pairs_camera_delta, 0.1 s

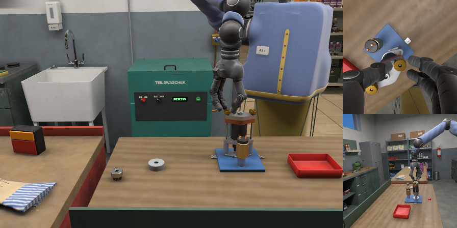R 206 -28 1133, 2 94 34, -66 -24 71, 28, tips 0 -26 177, 15 25 178, -15 25 178. Base. Camera 578, -2 -94 -34

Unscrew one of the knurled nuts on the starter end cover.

position x=-1 y=+1 z=+0 rotation rx=+0.5 ry=+24.0 rz=+8.7 grip=+1 thumb thumb_x=+0 thumb_y=-1 thumb_z=+0 index index_x=+0 index_y=+0 index_z=+0 middle middle_x=+0 middle_y=+0 middle_z=+0 | base forward=+0 left=+0 turn_left=+0.0
